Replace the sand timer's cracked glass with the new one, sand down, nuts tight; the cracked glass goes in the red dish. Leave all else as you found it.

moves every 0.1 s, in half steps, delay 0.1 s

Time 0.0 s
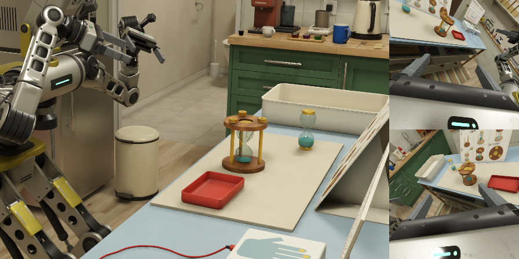C517 R457580683587541528522518404110e394615628 L464601790538534414422462451110e438652857

hold
R500496500 L500496500
R500484500e500484500 L500484500e500484500
R500470500e500468500 L500470500e499470499
R499456501e500458500 L500458500e500458500
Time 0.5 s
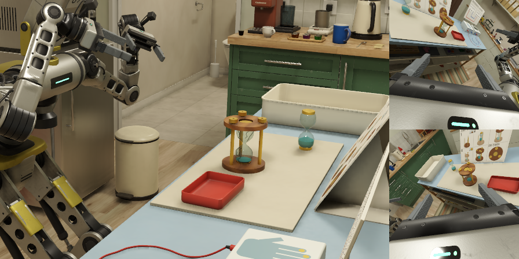C517 R457577683587541528522518404110e394614629 L464598790538534414422462451110e438650857

R500448500e504450502 L500448500e503446506
R500450500e504452502 L500448500e503446506
R500458500e500458500 L500458500e500458500
R500460500e500460500 L500460500e500460500
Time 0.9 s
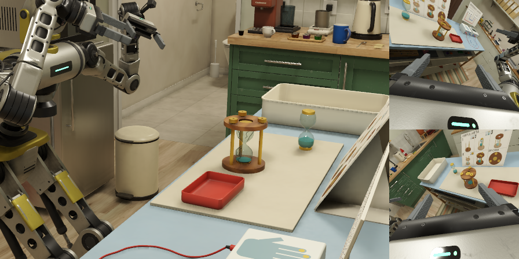C517 R457566683587541528522518404110e395603629 L464588790538534414422462451110e438639858

R500462500e500460500 L500462500e500462500
R500462500e500462500 L500462500e500462500
R501464499e499464499 L500464500e500464497
R500462500e499462499 L500462500e500464497
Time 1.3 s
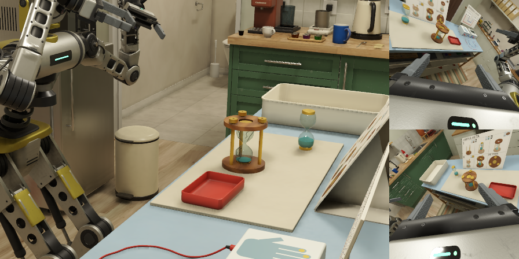C517 R457558683587541528522518404110e395595629 L464579790538534414422462451110e438630858

R500468500e496466498 L500468500e497470494
R500480500e494478497 L500480500e496482493
hold
hold
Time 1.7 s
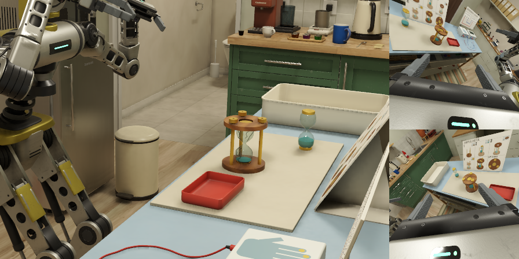C517 R457552683587541528522518404110e394588628 L464573790538534414422462451110e438624857

L500500500
hold
hold
B503500497
B514500488
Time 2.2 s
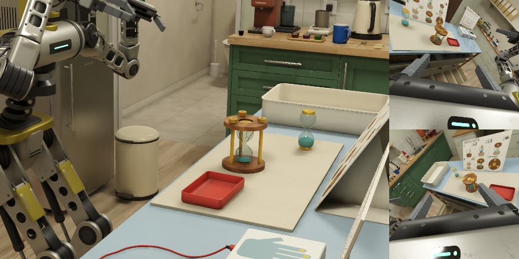C517 R457552683587541528522518404110e394588628 L464574790538534414422462451110e438624857

B530499475
R504502496 B544499463
B552498456
L501500499 B554498454
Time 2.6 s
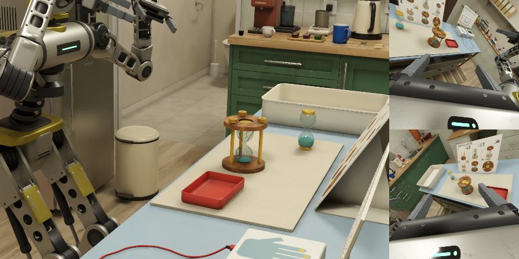C517 R462552673589541522515518403110e396588623 L477574779532534411418462456110e455624848

B550498458
B540499466
B525499478
hold
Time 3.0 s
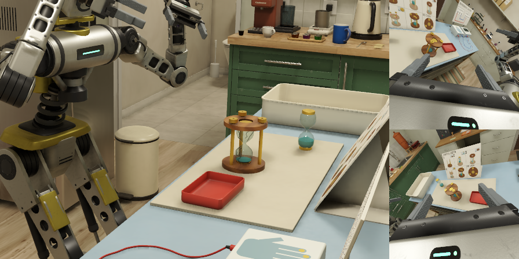C517 R471552653590541510503518402110e399588612 L499574756520534408414462467110e486624828

R496498504
hold
hold
hold
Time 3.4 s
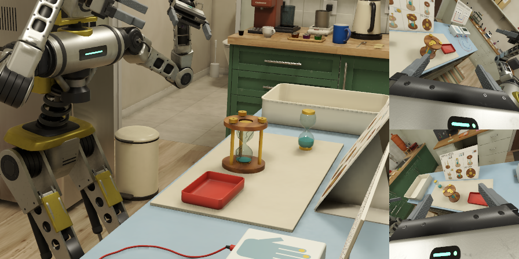C517 R471552652591541509502518402110e398588611 L500573754519534408413462468110e489624825

hold
R501502501501500499460 L500502497502502496460
R510518507508500500460 L508512479506512480460
R521538516520498501460 L516524458513524461460
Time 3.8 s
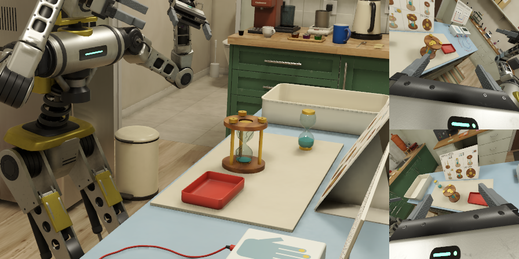C517 R471552652591541509502518402098e398588611 L501574753519534408413463469102e489624825

R534558525530498500480 L524538434519536441469
R543572531538498500500 L529546419523546424500
R545578534541496500500 L532550413521552417500
R545580534542494502500 L532552413517556419500
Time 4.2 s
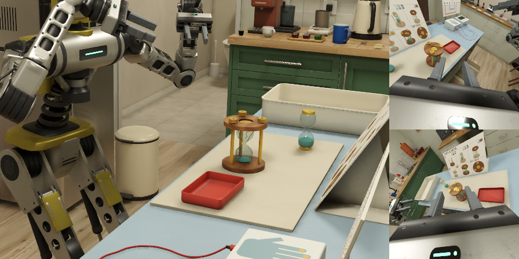C517 R478564657590538519503538408050e399599612 L505581740510540409401506491040e492622824

R544578533541496503500 L531550416513558420500
R544576533538496503500 L533548418511558421500e547476462
R540572531537496501500 L530542423517554427500e559492429
R539566527535496503500 L528538430524552432500e563494409
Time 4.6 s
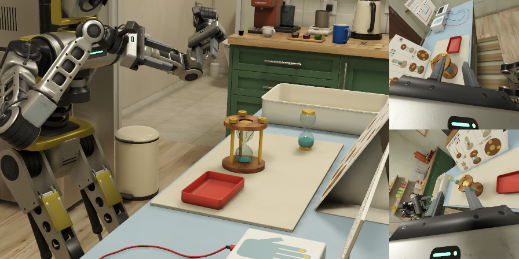C517 R488581664589532533505565424050e399616617 L512592721498548412427559534040e500616819

R539566527535494503500 L528534433531552436500e563480395
R541572530537494504500 L529534435539556436500e561466383
R544578533541494506500 L531532436548562437500
R545578534541492506500 L531528439550564442500
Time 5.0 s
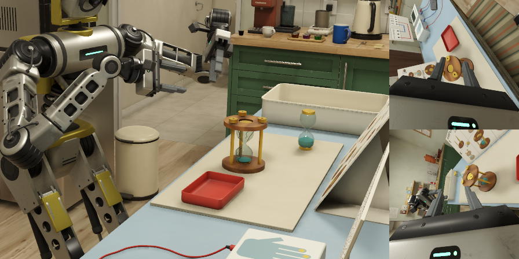C517 R497596670587523544506583445050e399631625 L518601706494569428483570569040e513613797

R544578533541492506500 L529526440550568451500e530428388
R544578533539492507500 L528526439551574458500e519404403
R543578534539492507500 L528524442551576467500e508384408
R541574530537492507500 L530522445550576475500e490382401
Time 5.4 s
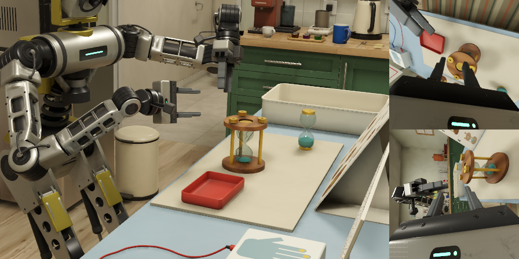C517 R507614678583512555504596474050e400643637 L524607693496593463547535582040e520596773

R534564525531492507500 L527518453544566483500e475406400
R525544518523494504500 L521510464532550490500e471436418
R517526512513496502500 L512504478519530496500
L505500490507512499500
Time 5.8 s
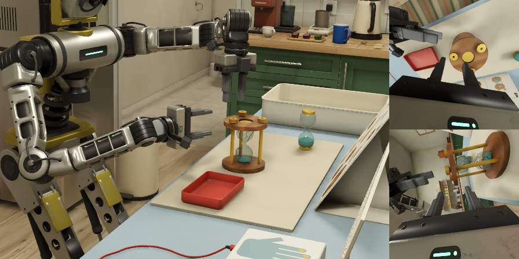C517 R515627683579501561501600497050e403650647 L530611682499600497584502555040e516576752

R500502500501500501500
hold
R500500500500500500500
L500502500500500500500
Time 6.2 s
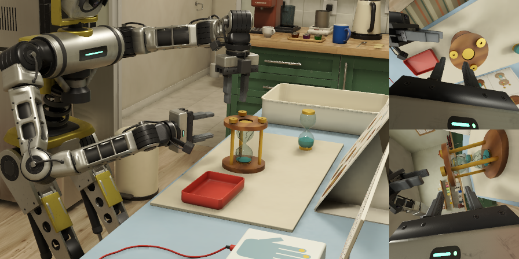C517 R516629684579500562500600500050e403650648 L531611681500600500587500550040e515575749

hold
hold
hold
R514498512 L500512500500502500500
R529498525500500500486 L500524500500504500500
